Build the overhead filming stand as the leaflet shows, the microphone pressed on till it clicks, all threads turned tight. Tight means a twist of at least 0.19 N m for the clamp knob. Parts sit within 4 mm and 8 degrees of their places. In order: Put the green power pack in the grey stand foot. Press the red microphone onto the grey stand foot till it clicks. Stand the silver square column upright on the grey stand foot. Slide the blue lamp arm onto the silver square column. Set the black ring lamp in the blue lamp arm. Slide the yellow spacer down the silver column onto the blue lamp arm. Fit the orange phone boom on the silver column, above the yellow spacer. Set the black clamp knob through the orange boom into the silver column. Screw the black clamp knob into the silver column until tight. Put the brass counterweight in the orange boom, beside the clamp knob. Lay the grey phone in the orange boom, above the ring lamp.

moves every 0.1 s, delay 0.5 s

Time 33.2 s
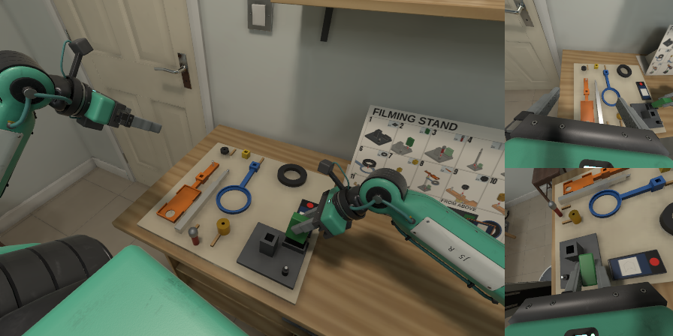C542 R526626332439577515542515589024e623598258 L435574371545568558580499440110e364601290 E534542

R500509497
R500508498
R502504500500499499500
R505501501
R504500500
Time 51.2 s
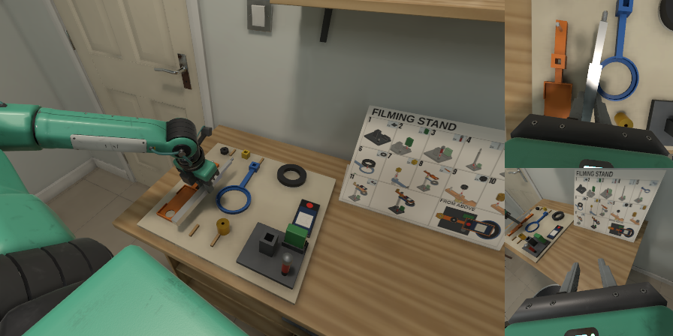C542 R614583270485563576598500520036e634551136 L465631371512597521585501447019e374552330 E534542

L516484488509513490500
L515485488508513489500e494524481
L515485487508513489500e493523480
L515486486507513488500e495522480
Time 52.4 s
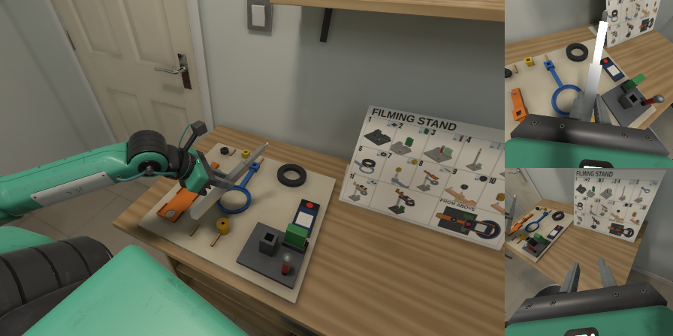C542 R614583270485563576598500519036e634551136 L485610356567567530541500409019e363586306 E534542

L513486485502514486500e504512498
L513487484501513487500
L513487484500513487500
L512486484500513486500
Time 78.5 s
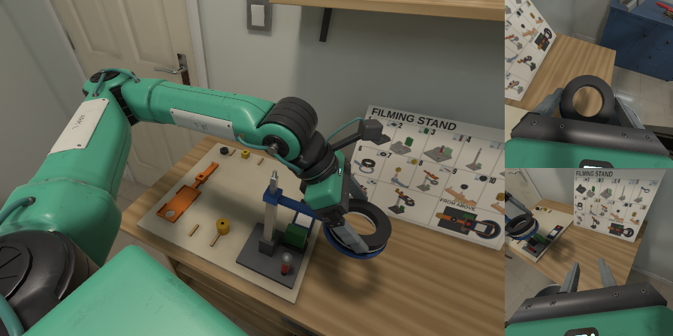C542 R614583270485563576598500519036e633550136 L547588311564573478469499405099e429556364 E534542

L500504499503500505500
L500502499
L499500499500500501500
hold
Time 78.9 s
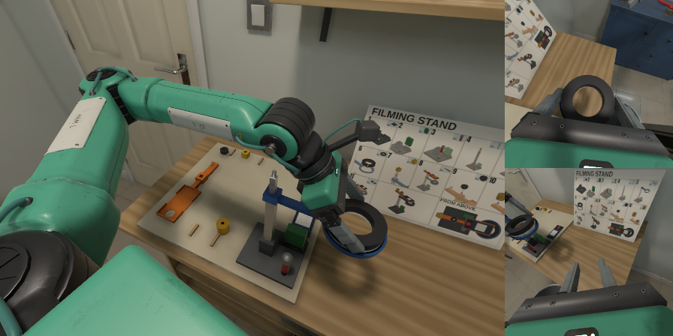C542 R614583270485563576598500519036e633550136 L546589312563575479469499405099e428555363 E534542

hold
L499500500500500500511
hold
hold
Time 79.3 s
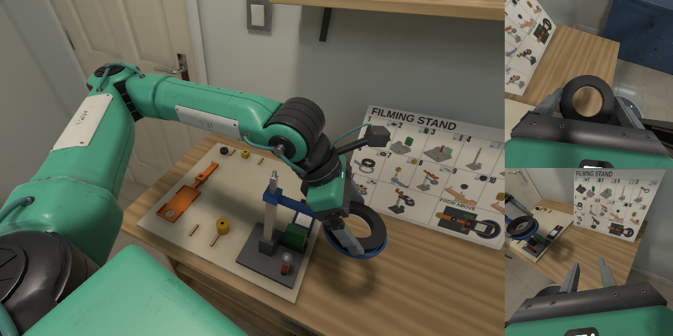C542 R613583270485563576598500519036e633550136 L546591311558579481469500405099e432554364 E534542

L498499499
L498498499
L496492500
L492485502
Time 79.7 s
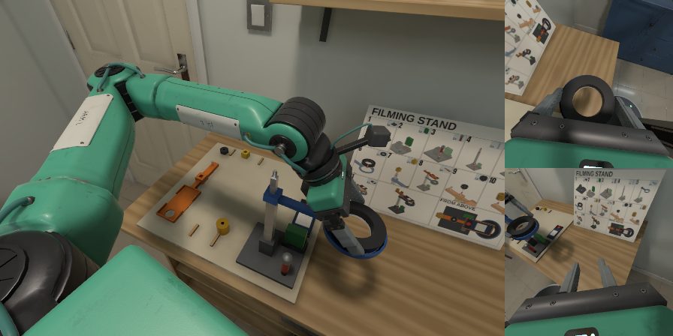C542 R614583270485563576598500519036e633550136 L547591312558579480468500405109e432554364 E534542

L488477504
L485472507500499500460
L483472514500496500460
L481475522500493500460e470490492
L479481534500489499470e465493488
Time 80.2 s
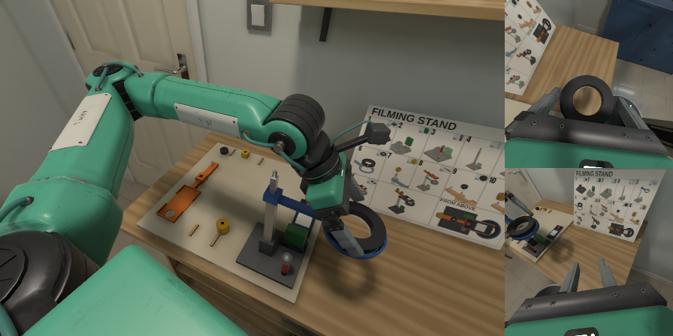C542 R613583270485563576598500519036e633550135 L546589312558579480468499405110e431553364 E534542

L477489543500485499500
L476500548500482500500
L476509549500482500500
L477516548500482499500
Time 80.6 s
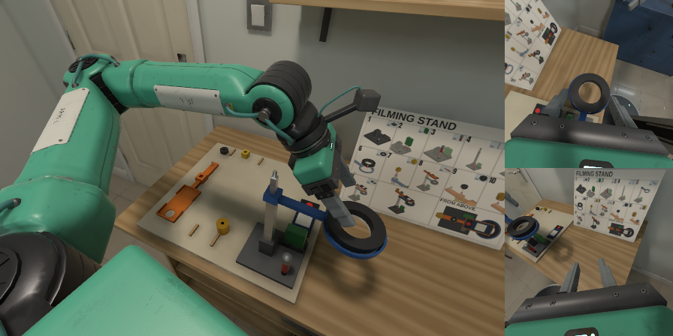C542 R613583270485563576598500520036e633550136 L540578316559579482472499404071e424549362 E534542

L478520546501483499500
L478523545501483500500
L478524544500483500500
L478526544500483500500
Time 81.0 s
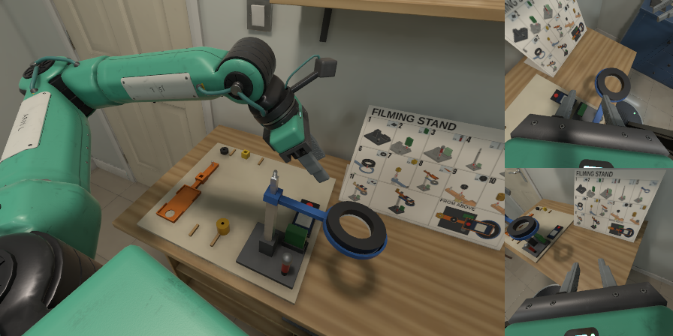C542 R614583270485563576598500520036e633550136 L530575335562578496494499400050e409549356 E534542

L479526543501484499500e484506488
L479527542501484499500e486504490
L478526542501484500500
L477527543501484500500
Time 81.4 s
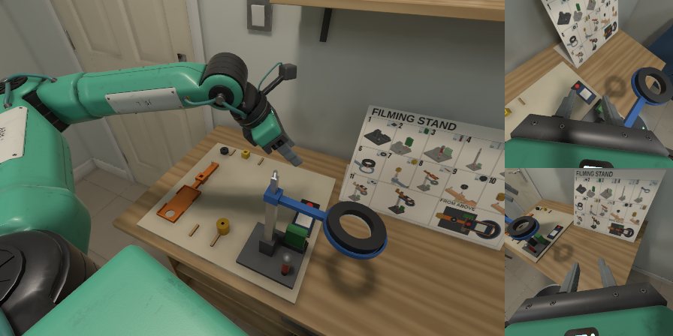C542 R614583270485563576598500520036e633550136 L520584354562578512519500402050e396554350 E534542

L478527543501484500500
L478527543500484500500
L478527542500484499500
L477527542501484499500
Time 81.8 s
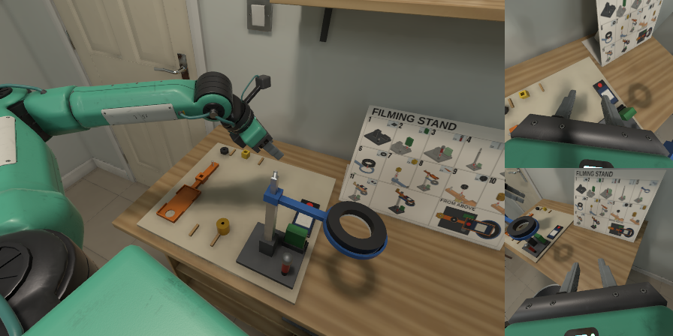C542 R614583270485563576598500520036e633550136 L511596373558577526542500409050e388557344 E534542

L477527541501484500500
L478526541501484500500
L480525539501485500500e507503506
L483525535501487500500
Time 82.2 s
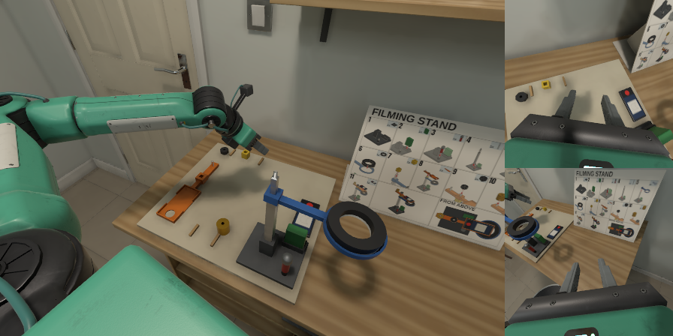C542 R614583270485563576598500519036e633550136 L502608391550577539562500421050e386560342 E534542

L489524528501490500500
L495523520500494500500
L500521514500497500500
L502516508
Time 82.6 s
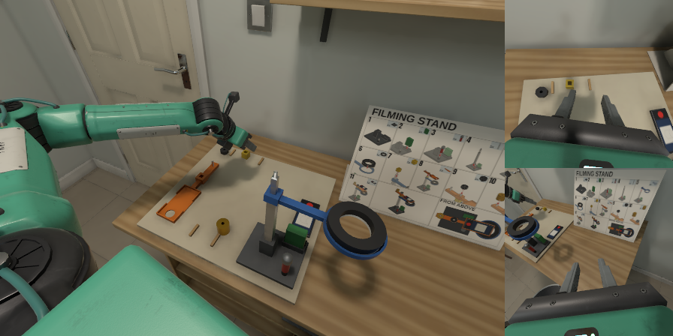C542 R614583270485563576598500519036e633550136 L492620409540576550578500438050e386563342 E534542

L502511504
L501504501
hold
hold
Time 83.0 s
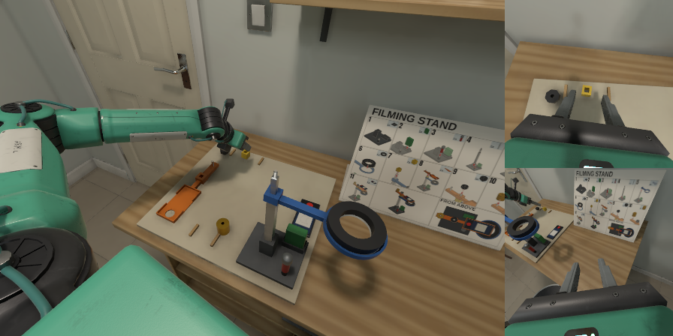C542 R614583270485563576598500519036e633550135 L488630420534576555585500448050e390565345 E534542

hold
hold
hold
hold
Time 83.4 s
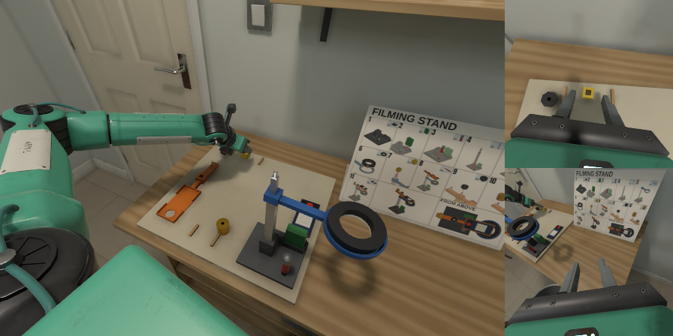C542 R614583270485563576598500519036e633550135 L489635422533576556585501448050e393567347 E534542

L501504501
L502509503
L503514505501499500500
L504515506
L504513505
L503510504
L503508504
L502506503
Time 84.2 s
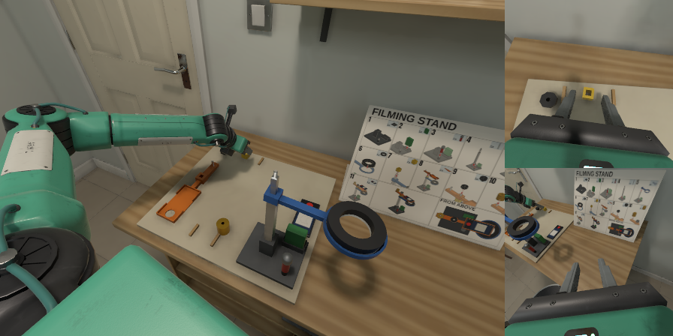C542 R614583270485563576598500519036e633550136 L489637423533576556586501448050e394568348 E534542

hold
L499500500
L499499500500500500460
L500499499500500500460
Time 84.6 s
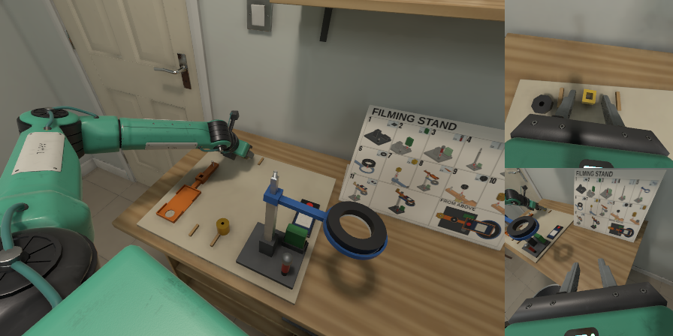C542 R614583270485563576598500519036e633550135 L491643425532576556586501449050e397571349 E534542

L500499499500500500460
L500499499500500500477
L499498499
L500492499
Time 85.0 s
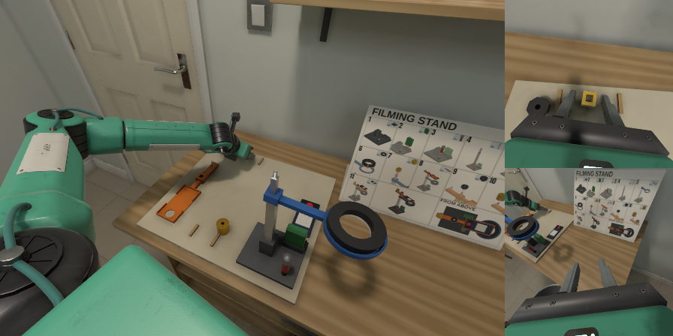C542 R614583270485563576598500519036e633550135 L491645426533576556586501449050e398571350 E534542

L500483498e498492500
L501474492500503500500e494487498
L503468484500507500500
L505466473500512500500
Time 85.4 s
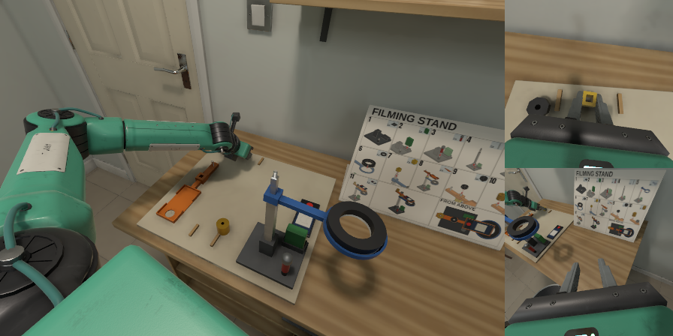C542 R614583270485563576598500519036e633550135 L491645426533576556586501449023e398571350 E534542

L507466464500516500500
L509467458500518499500
L510467456500519499500
L509467456500519500500
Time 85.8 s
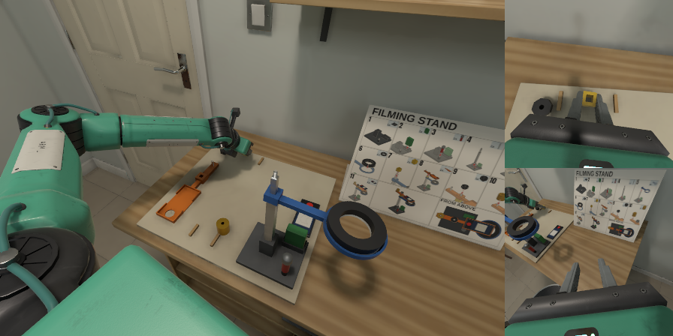C542 R614583270485563576598500519036e633550135 L491639425533576556585501447023e396568349 E534542

L509467456500519500500
L509468455499519500500
L509468455499519500500
L508467455500519500500
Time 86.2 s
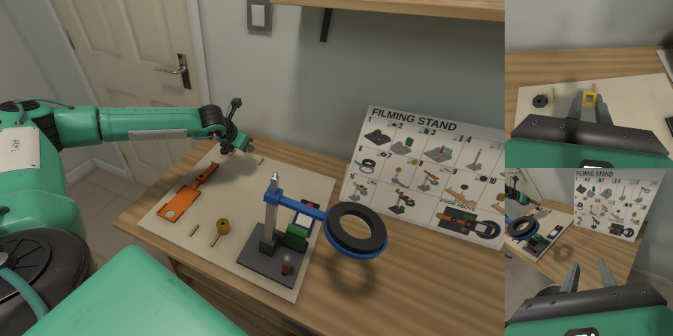C542 R614583270485563576598500520036e633550135 L495625412544576548572501431023e389564345 E534542

L508467455500520500500
L508467455500520500500
L508468455499519500500
L508468455499519500500
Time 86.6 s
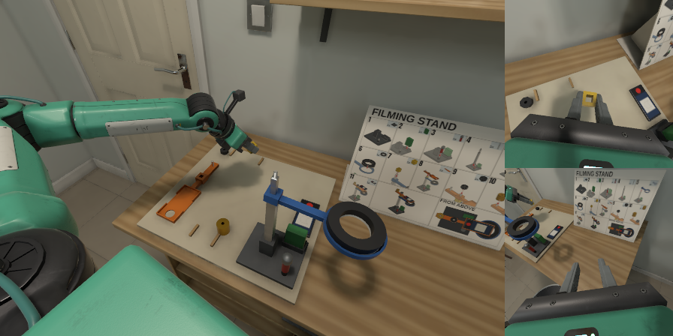C542 R614583270485563576598500520036e633550136 L499611393556576534551501414023e383561340 E534542

L507468455500519500500
L507467456500519500500
L507468455500519500500e509491507
Re501503501 L507468455499519500500
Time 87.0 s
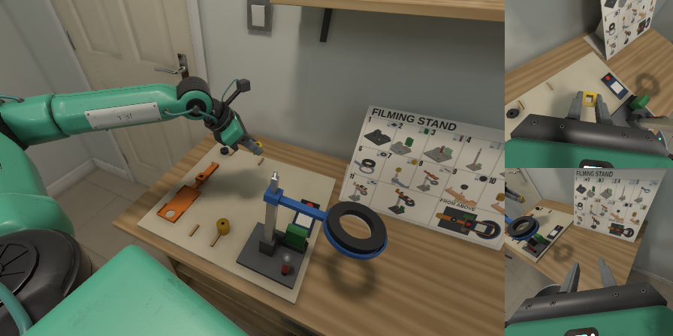C542 R614583270485563576598500520036e634550136 L503598375563576517525501403023e380559337 E534542

L506468456499519500500
L505470459500518500500
L505474463500516500500e515487511
L504484470500513500500e512490509
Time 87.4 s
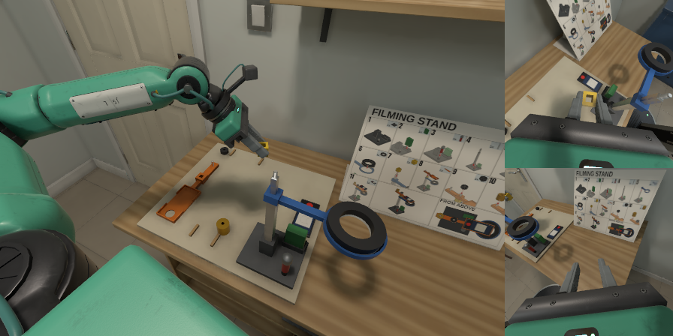C542 R614583270485563576598500519036e634550136 L506584357565576500499501400023e381557338 E534542

L502494477500510500500e509497507
L501503486499505500500
L500507494499502500500
L499505498
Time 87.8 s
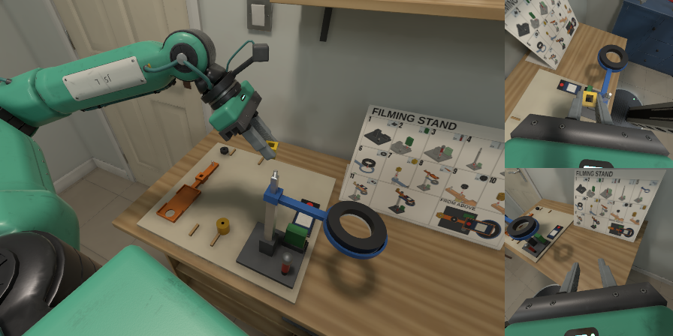C542 R614583270485563576598500519036e633550136 L509571339562576482472501404023e385553342 E534542

L499502499
hold
hold
hold
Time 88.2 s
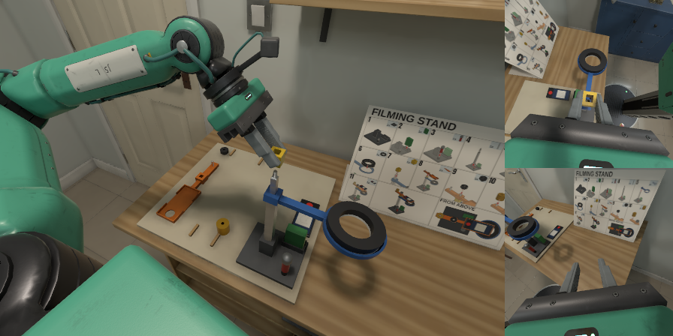C542 R614583270485563576598500519036e633550136 L511568329559576473458500409023e389551345 E534542

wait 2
L499501500
L499503500500501500500
L499505500
L499508499
L499510499
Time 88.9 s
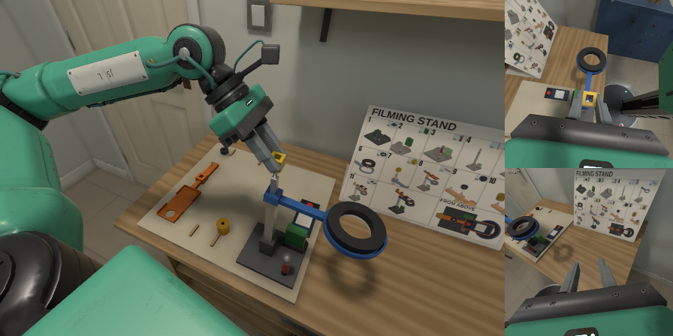C542 R614583270485563576598500519036e633550136 L511569328559576473458500409023e389552345 E534542

L499510499
L499510499
L498510499
L499512500
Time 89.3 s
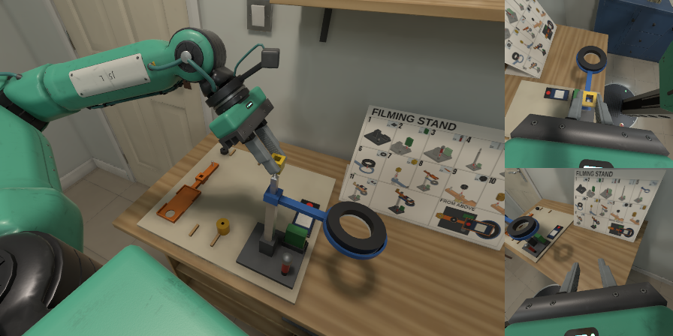C542 R614583270485563576598500519036e633550136 L511571329558576472457500410023e389552345 E534542

L499515499
L499517499
L499517499
L499514499
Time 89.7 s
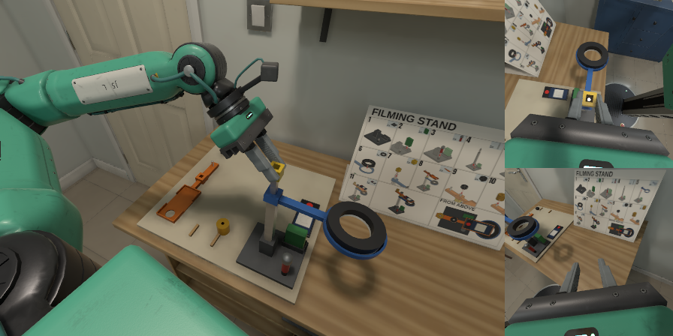C542 R614583270485563576598500519036e633550136 L511576328558576472457500410023e388553344 E534542

L499510500
hold
L499501499
hold
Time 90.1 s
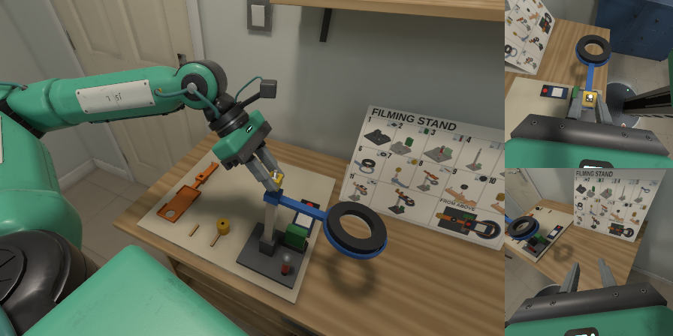C542 R614583270485563576598500519036e633550136 L511583329558576472457500410023e387555343 E534542

hold
L499500499500500500513
hold
hold
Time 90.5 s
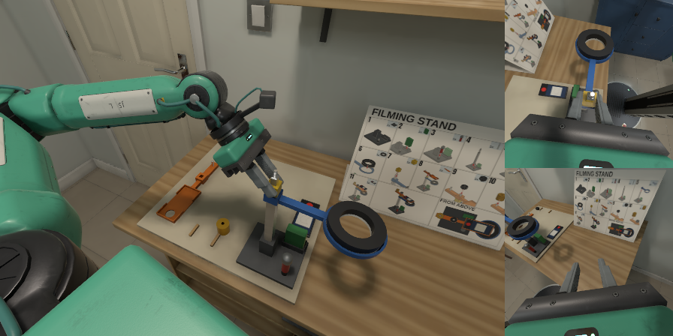C542 R614583270485563576598500519036e633550136 L510586329558576472457500410023e386556343 E534542

hold
L499498500
L496493501
L493486503
L488477505
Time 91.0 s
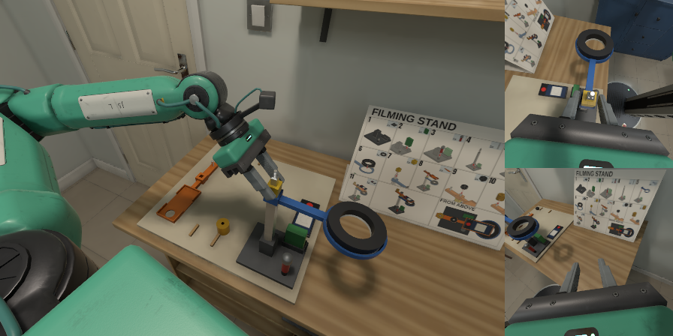C542 R614583270485563576598500519036e633550136 L510586328558576472457500410036e386557343 E534542

L484474508501502501520
L480481513502506503500
L479492517502511504500
L479505520503515505500
L479515521504516506500e503500502
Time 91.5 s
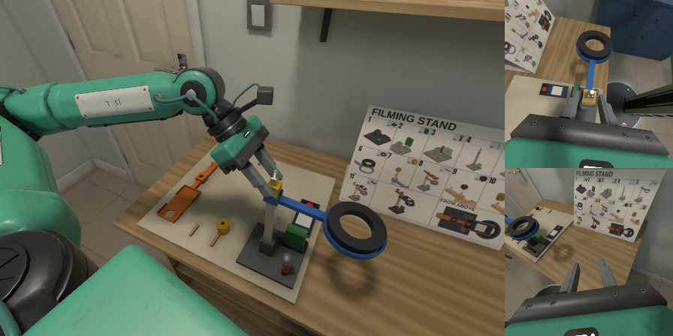C542 R614583270485563576598500520036e633550136 L509584329558576472457500410036e385556342 E534542

L480519521505517506500e503499503
L480519521506517506500
L480519521506517506500
L480520522506517506500
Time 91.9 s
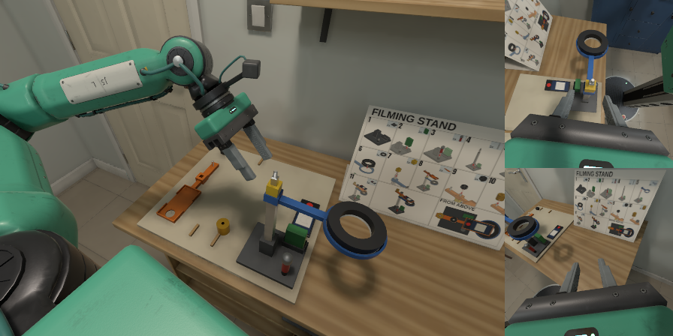C542 R614583270485563576598500519036e634550136 L502576335553579469450500414056e383555340 E534542

L480519522506517505500
L481519522507517504500
L480519522507517504500
L481519522507517504500
